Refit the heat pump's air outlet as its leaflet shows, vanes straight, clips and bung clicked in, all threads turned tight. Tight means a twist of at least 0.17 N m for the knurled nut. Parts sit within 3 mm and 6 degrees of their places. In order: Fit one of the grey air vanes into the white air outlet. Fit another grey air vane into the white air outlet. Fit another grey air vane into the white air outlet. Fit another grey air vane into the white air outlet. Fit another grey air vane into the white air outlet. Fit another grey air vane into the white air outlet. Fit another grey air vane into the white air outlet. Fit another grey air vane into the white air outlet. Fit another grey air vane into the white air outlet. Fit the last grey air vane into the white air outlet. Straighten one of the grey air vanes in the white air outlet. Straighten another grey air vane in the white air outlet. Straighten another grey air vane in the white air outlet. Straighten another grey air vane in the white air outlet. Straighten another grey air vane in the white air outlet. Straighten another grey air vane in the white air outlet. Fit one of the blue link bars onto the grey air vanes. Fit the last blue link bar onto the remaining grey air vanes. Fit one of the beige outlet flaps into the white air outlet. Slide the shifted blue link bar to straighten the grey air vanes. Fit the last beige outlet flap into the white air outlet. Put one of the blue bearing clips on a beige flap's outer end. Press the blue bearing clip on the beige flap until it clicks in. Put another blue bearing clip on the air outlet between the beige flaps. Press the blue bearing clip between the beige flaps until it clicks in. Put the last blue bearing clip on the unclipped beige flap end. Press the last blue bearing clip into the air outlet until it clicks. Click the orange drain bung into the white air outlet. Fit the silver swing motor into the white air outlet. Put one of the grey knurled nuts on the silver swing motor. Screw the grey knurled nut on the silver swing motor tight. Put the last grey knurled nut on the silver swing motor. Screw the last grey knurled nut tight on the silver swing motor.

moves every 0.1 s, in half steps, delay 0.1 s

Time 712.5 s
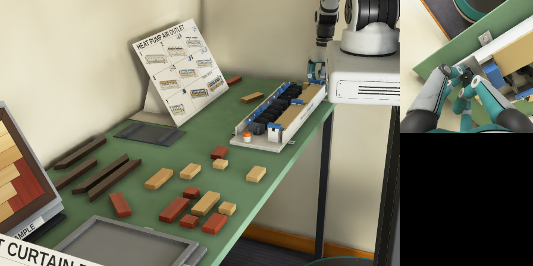C524 R609667730495600492407499538019t500483648i480507593m511514647r490514646l483495646e611523674

Rt500526484m488486490r509485489l517505489
R496496497500500500500m487485490r508484490
Rr508483489l517504490
R495498498t500524485
Rl516504490
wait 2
R495498498499516498500
R495498498499534498500
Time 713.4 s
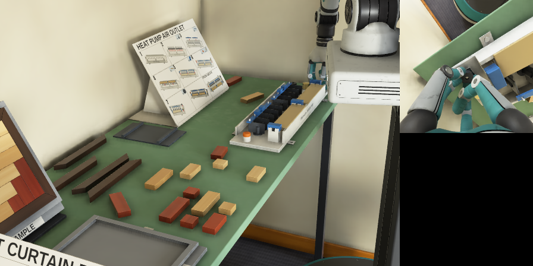C524 R609667730496600491407499537018t500485647i480507593m512515647r491515646l485495645e611523674

R495498498498550497500
R494498497497560495500
R494498497499566494500
R494498497499566494500
R494498497498562497500
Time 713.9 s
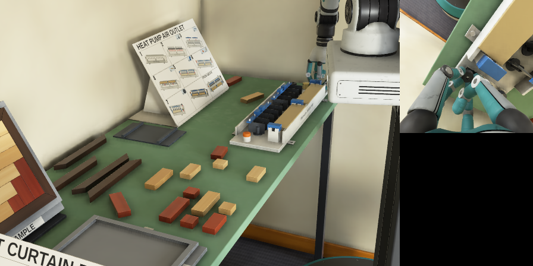C524 R609667730496600491432504574019t500485648i480507593m515513647r496517645l485499644e611523674

R495498498498556497500
R495496498498546497500
R495496498499534498500
R496496500502522499500
R496496500502512499500
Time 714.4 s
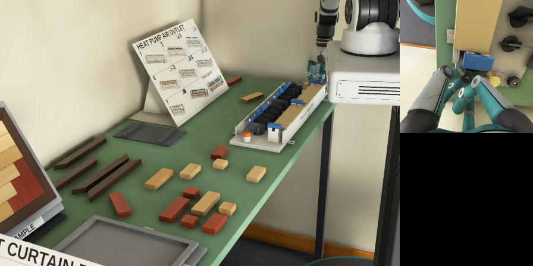C524 R609667730496599491470507595019t500485648i480507593m516508646r500518644l484503643e611523674

R496496500500506500500
hold
hold
R495496498501488502500
R495496498502476503500
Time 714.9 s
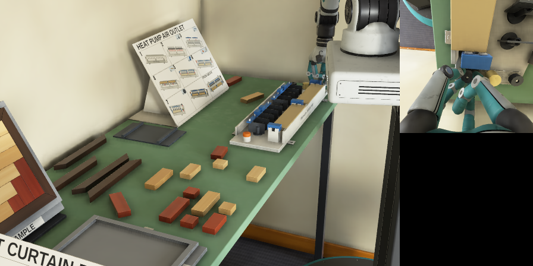C524 R609667730496599491474508596019t500485648i480507593m517507646r500519644l485504643e611523674

R495496498501482502500
R496496500503494501500
hold
hold
Rt500509494m500503499r496500499l497497499
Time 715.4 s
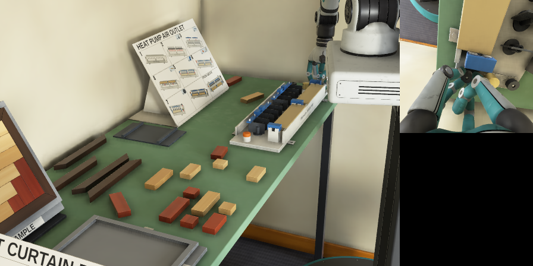C524 R609667730496600491462506592018t500485648i480507593m516508646r499518644l484503643e611523674

Rt500488498m505507500r495507500l492497500
Rl492497500
Rt500488498m505507499r495507499l492497499
Rt500493500m506509501r497504500l494498499
Rt500499502m507511503r499501500l497499500
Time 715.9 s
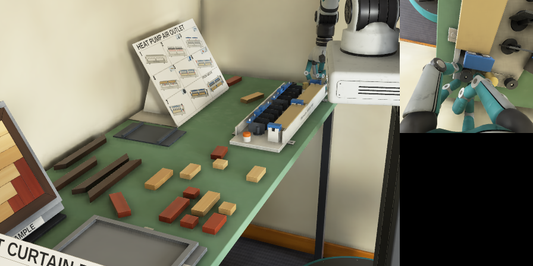C524 R608667730495600492462506592036t500472645i480507593m519512643r493526643l475499642e611523674

Rt500502502m507511506r501499501l500500501
Rt500503502m503507505
Rt500502500m500504504r501499500l501501500
R497502499499500498500m498503503
Rt500501500m497502503
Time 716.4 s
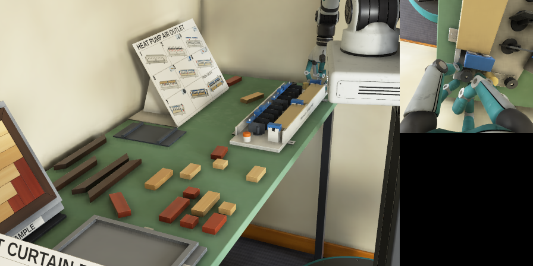C524 R609666730495600492462506593034t500474647i480507593m520513645r494525644l474499643e611523673

Rm497503503
Rm499504503
R499500498500496500500m500505502
R499496498500490500500m502506500
R500488500501468502500m505507499
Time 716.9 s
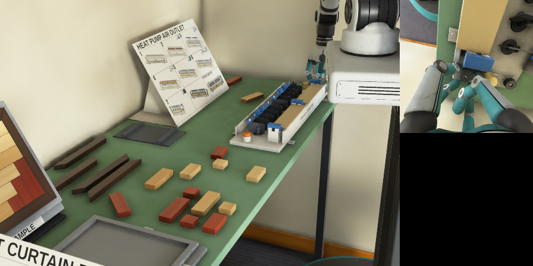C524 R608666730495600492459506591033t500475648i480507593m517514647r494525644l474500643e611523673

R501480502502450503500m508505499
R504470507502456503500m504501499r499499501l501499501
R508464514501474502500t500502500m496499500r496496502l503496503
R509466516500488500500t500502499m492499500r495495502l503495503
R508470514t500502499m492500500r495495501l503496502
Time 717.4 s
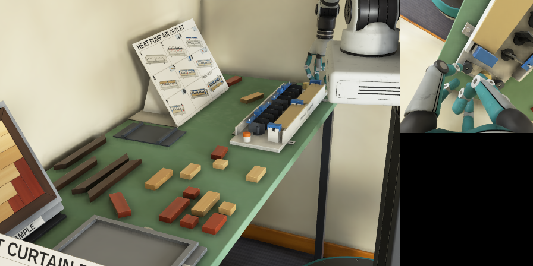C524 R610659733496600491433504574033t500476647i480507593m519518647r491522646l476496645e612520671

R504482507m495500500
Rt500501500r498498500l502499501
Rl501499501
R500498500m499500500
Rt500499500i511496527m500502500r499501500l499499500
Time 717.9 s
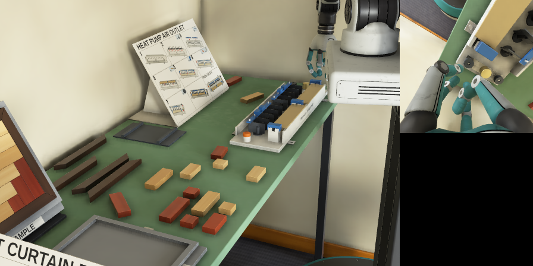C524 R610657734496600491433504574029t500477647i480507593m514518647r487519646l478494647e612519671

R499494498t500495500i538488549m502505500r497504501l495498500
R500486496t500492500i546485547m505507500r495506501l492497500
R501468493t500489500i539487526m506509500r493508500l490496500
R501450486502500499500t500489500i529490511m507509500r493509500l489496500
R505430463505500497500t500489500i520493504m507510500r493510500l489496500
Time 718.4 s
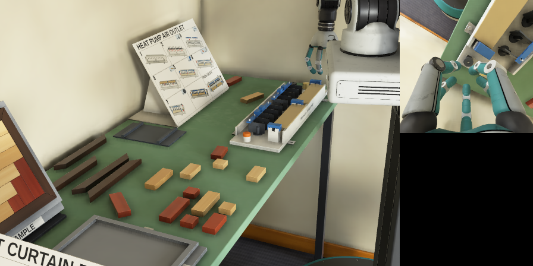C524 R610651733496600492433504574051t500466647i526491644m519527647r481527647l468490647e612515667

R508418436510500497500t500491500i515495502m506508500r494508500l491497500
R511410425511500496500l494498500
R508412429509500495500i504499500
R506420453
R503434477501500497500
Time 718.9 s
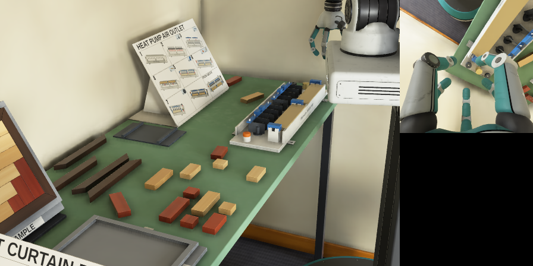C524 R613628716499600500433499575070t500457647i541487647m525535647r475534647l459487647e612495643

R501460493
hold
hold
hold
hold
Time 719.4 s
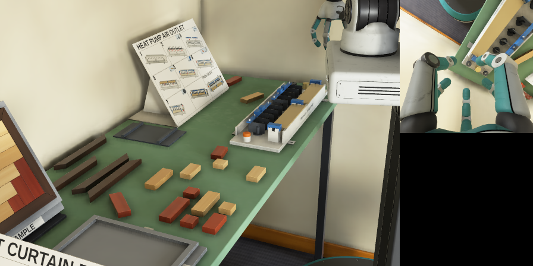C524 R613624716500600500433500575070t500457647i541487647m525535647r475534647l459487647e611493639

hold
hold
hold
hold
hold
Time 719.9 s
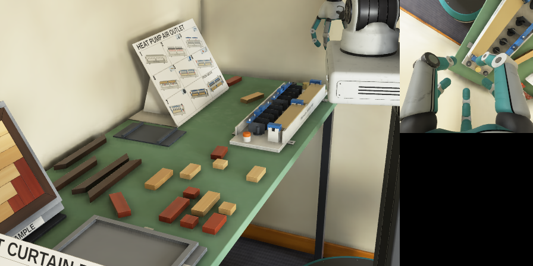C524 R613624716500600500433500575070t500457647i541487647m525535647r475534647l459487647e611493639

hold
hold
hold
hold
hold
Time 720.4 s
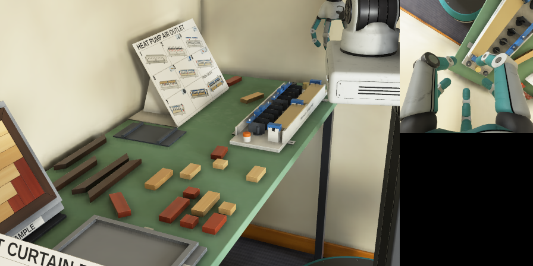C524 R613624716500600500433500575070t500457647i541487647m525535647r475534647l459487647e611493639

done
